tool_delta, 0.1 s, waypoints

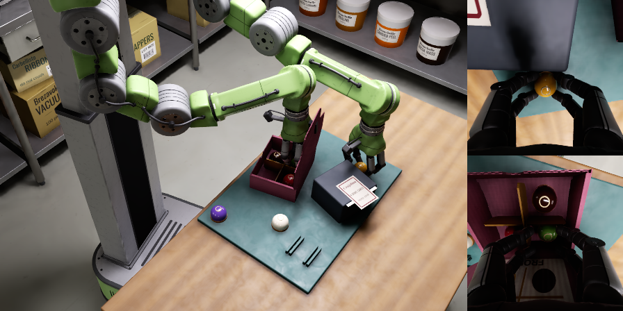R 169 1046 964, 10 99 -4, 40 0 91, 34, tips 19 -25 146, 18 25 146, -18 25 146, -18 -25 146. L 342 1077 949, 0 100 0, -59 0 81, 22, tips 19 21 146, 18 -18 147, -18 -19 146, -18 19 146. Base. Camera 1972, 0 73 68, 100 0 0

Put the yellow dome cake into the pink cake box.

R503496488500501501501t500500500i500499500m500500500r500499500 L499503489500500501485t500498499i500504499m500503499r500497499 B500500500
